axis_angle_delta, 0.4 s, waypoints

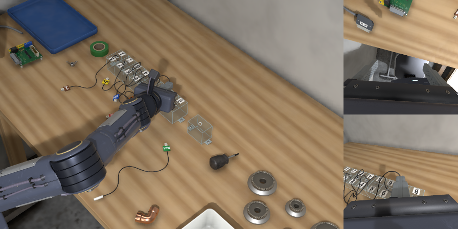R 695 -313 92, 91 21 -36, 24 -97 3, 0. L 409 180 150, 0 0 -100, 0 -100 0, 110. Camera -227 -1017 1191, 55 41 -72, 61 -79 2

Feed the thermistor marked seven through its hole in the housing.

right position: -0.4 0.3 -2.2; rotation: -0.30 0.94 -0.19 2.8; gripper: 0.0
left position: 0.0 0.0 0.0; rotation: -0.54 -0.84 0.02 0.1
